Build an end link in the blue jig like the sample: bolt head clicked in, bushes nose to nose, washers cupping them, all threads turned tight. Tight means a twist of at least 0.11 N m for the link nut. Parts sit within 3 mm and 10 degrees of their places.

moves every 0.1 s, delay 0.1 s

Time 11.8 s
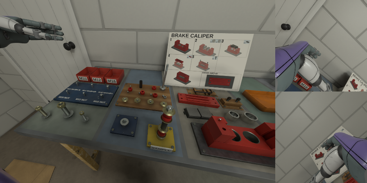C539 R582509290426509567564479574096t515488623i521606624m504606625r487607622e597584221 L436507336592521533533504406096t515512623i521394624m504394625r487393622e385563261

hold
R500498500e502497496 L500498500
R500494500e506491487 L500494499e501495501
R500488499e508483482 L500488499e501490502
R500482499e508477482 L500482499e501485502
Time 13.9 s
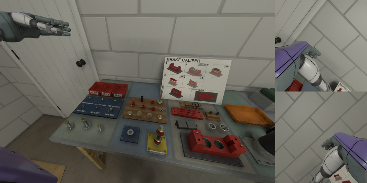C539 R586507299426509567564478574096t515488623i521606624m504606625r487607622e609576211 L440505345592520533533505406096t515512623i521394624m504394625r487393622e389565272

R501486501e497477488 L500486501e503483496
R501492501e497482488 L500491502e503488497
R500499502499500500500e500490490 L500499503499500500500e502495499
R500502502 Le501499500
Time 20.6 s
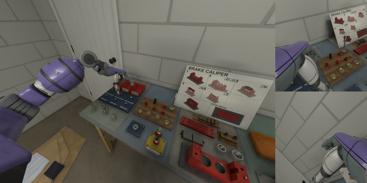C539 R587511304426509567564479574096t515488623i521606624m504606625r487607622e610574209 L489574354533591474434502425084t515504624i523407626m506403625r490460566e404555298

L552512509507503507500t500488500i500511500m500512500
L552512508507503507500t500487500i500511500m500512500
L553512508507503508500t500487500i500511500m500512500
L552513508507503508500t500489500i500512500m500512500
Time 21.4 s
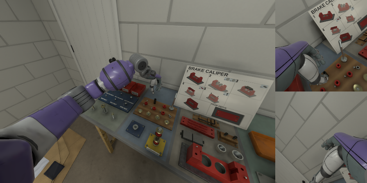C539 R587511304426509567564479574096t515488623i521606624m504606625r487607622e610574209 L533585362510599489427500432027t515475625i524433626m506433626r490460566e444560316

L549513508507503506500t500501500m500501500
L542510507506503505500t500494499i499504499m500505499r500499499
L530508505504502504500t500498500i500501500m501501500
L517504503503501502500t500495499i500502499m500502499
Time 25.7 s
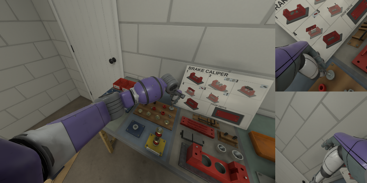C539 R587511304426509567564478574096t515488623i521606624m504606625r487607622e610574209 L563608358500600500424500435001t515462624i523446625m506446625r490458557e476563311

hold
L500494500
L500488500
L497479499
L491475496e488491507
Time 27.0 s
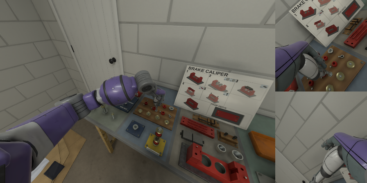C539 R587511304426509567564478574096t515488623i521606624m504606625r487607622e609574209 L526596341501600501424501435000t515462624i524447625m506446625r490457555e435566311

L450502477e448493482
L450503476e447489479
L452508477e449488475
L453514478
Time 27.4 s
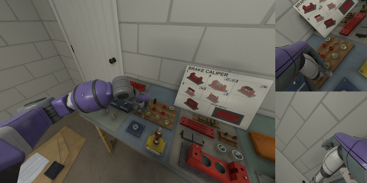C539 R587512304426509567564479574096t515488623i521606624m504606625r487607622e609574209 L507597332501600501424501435000t515462624i524447625m506446625r490457555e418564305

L463516483
L474515488
L486510493
hold
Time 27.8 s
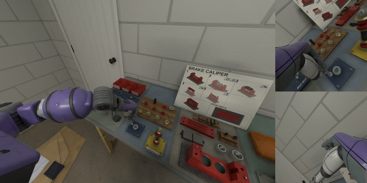C539 R587511304426509567564478574096t515488623i521606624m504606625r487607622e610574209 L492604326500600500424500435000t515462624i524447625m506446625r490457555e401559294

hold
hold
L507501498500498500500
L513502496500497500500
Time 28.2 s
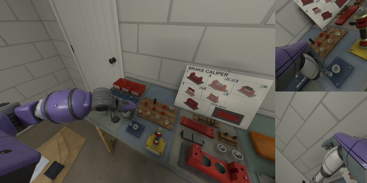C539 R587511304426509567564478574096t515488623i521606624m504606625r487607622e610574209 L492604326500600500424500435000t515462624i524447625m506446625r490457555e400558293

L516503494500496500500
L514503495500497500500
L508505497500498500500
L503505499
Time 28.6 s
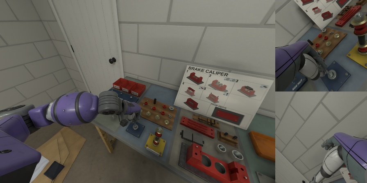C539 R587511304426509567564479574096t515488623i521606624m504606625r487607622e610574209 L498605323500600500427500432000t515462624i524447625m506446625r490457555e405563295

L500505500
L500505500
L501507500
L501509500t501488496i499504499
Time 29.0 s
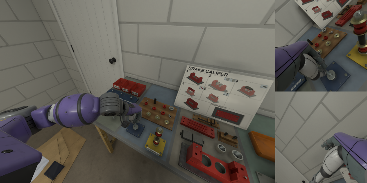C539 R587511304426509567564478574096t515488623i521606624m504606625r487607622e610574210 L499607324500600500428501431000t515462624i524448624m506447624r490457555e406565295

L500511500
L500513500
L500514500
L500515499
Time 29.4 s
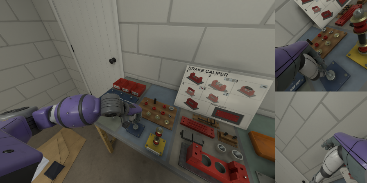C539 R587511304426509567564478574096t515488623i521606624m504606625r487607622e610574210 L499608324501600501427501431000t515463624i524449624m506448623r490457555e406565296

hold
hold
L500505499
L500499499t501490497m500503499
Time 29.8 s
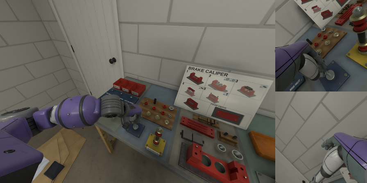C539 R587511304426509567564478574096t515488623i521606624m504606625r487607622e610574210 L499609324500600501427501431000t515463624i524449624m506448624r490457555e407566295

L500498500t500497499i500501499m500502499
Lt500501500i500500499m500500499
Lt500502500i500499500m500499499
Lt500502500i500498500m500498499
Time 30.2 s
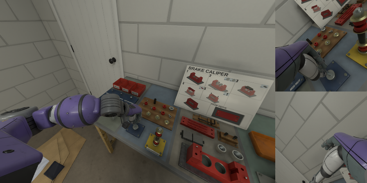C539 R587511304426509567564478574096t515488623i521606624m504606625r487607622e610574209 L499608324500600500427500431003t515464624i524447624m506446624r490457555e406565295

Lt500502500i500498500m500498500
Lt500505500i500492500m500493500r500501502
Lt500505500i500491501m500490501r500501505
Li500492501r500501505
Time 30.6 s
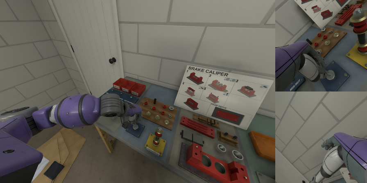C539 R587511304426509567564478574096t515488623i521606624m504606625r487607622e610574209 L499608324500600500427500431011t515468624i524442624m506441624r490457556e406565295

Lm500496501r500501505
L499500501r500501505
L495497505499500499500r500501504
L490494510497500497500r500501503
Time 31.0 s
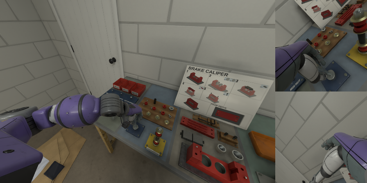C539 R587511304426509567564478574096t515488623i521606624m504606625r487607622e610574209 L499608324500600500427500431020t515470624i524436625m506435625r490459563e406565295

L485493515493500493500r500501502
L482493518491500490500
L484495515492500491500
L489496511495500493500
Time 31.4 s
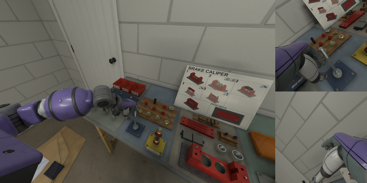C539 R587511304426509567564478574096t515488623i521606624m504606625r487607622e610574209 L493605330511599490427501431020t515471624i524436625m506435625r490460566e400559293

L495498506497500496500
L498499502
hold
hold
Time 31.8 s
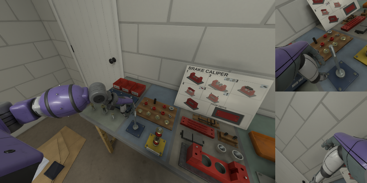C539 R587511304426509567564479574096t515488623i521606624m504606625r487607622e610574209 L491604332516598486427502431020t515471624i524436625m506435625r490460566e397556291

Li500499500
Lt500504501i499493501m499504498
Lt500517503i498480503m499515486
Lt500531501i494468501m499522467
Lt500535498i495468497m500517461
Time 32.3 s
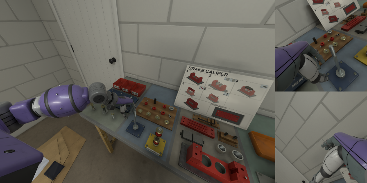C539 R587511304426509567564478574096t515488623i521606624m504606625r487607622e610574209 L491604332516598486427502431032t515481627i523422628m506447615r490460566e397556291

Lt500525496i494479495m501504471
Lm501500485
Li497497499
Lm500500495
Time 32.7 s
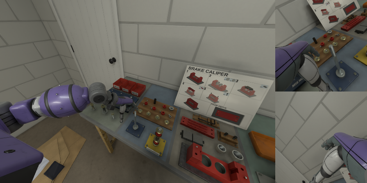C539 R587511304426509567564478574096t515488623i521606624m504606625r487607622e610574209 L491604332516598486427502431070t515511623i516395624m506457579r490460566e397556291

hold
L501501501t500493501i500503501
L507503506499503498500t500487502i500508502
L515505513497506496500t500486500i500511502
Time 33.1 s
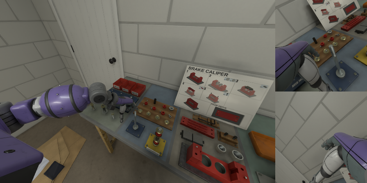C539 R587511304426509567564478574096t515488623i521606624m504606625r487607622e610574209 L491604332516598486427502432066t515508624i515396624m506457575r490460566e397556291

L523508520494510495500t500487494i500513499
L528510525493512494500t500489488i500511494e534516523
L530511527492513494500t501489484i500510489
L530511527492513494500t501491488i501511484
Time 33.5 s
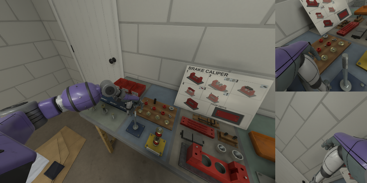C539 R587511304426509567564478574096t515488623i521606624m504606625r487607622e610574209 L502608341520594474417502444040t515490616i515414622m506457575r490460566e407562298

L530512526492513495500i501510488
L529511526492512495500t500497497i500503493
L525509522493510496500t500497499i500502498
L517507516496507498500t500499500i500502500
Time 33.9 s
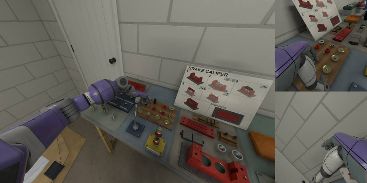C539 R587512304426509567564479574096t515488623i521606624m504606625r487607622e609574209 L515612351521588457408502460027t516482606i516424608m506457575r490460566e430568308

L508504508498504499500t500497499i500505499m500500498r500500499
Lt501500500i500501500m500500499r500500501
Lt500497499i500502499r500500499
Lt500500501i500500501m500500501r500500501
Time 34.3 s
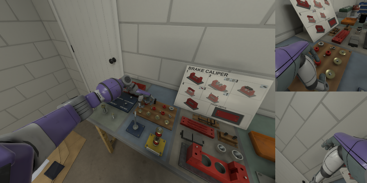C539 R587512304426509567564478574096t515488623i521606624m504606625r487607622e610574209 L519613354520586453406503465023t516480606i517427607m506457573r490460566e442568311

Lt500499500i500502500r500500499
Lt500501501i500499501r500500501
L501503496i500499500
L504509489
L506515485
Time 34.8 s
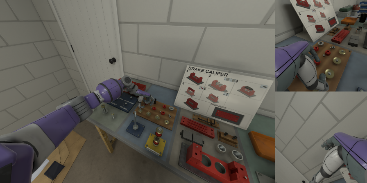C539 R587512304426509567564478574096t515488623i521606624m504606625r487607622e609574209 L519615352520586454406502465023t516480607i517427608m506457574r490460566e441568311

L506519484
L505519489
L503519493
L501513497
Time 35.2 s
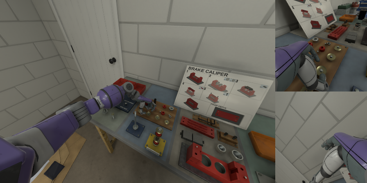C539 R587512304426509567564479574096t515488623i521606624m504606625r487607622e609574209 L521622347520586454406503465023t516480607i517427608m506457574r490460566e440573308

hold
L500501500
Lt501497499i500503500
Lt501494499i500505500
Lt501495500
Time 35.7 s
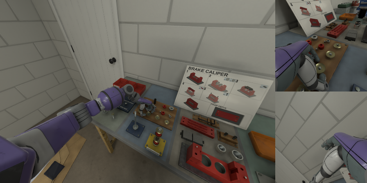C539 R587512304426509567564478574096t515488623i521606624m504606625r487607622e609574209 L521625346520586454406503465022t516479607i517427607m506457574r490460566e441574307

Li500505500
Li500505500
Lt500499500i501505500
Lt499501499i500501499m500500499r500500499
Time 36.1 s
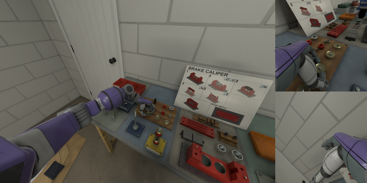C539 R587512304426509567564478574096t515488623i521606624m504606625r487607622e609574209 L521625346520586454406503465015t517475607i517433608m506457574r490460566e441574307

Lm500500498r500500498
Lt500498499i500502499m500500497r500500497
hold
Li500502500r500499498
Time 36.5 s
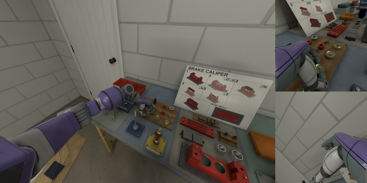C539 R587512304426509567564479574096t515488623i521606624m504606625r487607622e609574209 L521625346520586454406503465015t517475606i517434607m506457572r490460565e441574307

Lm500500499
hold
L500499500t500498499i500503499
L500494500t500496499i501505499m500500498r500500498
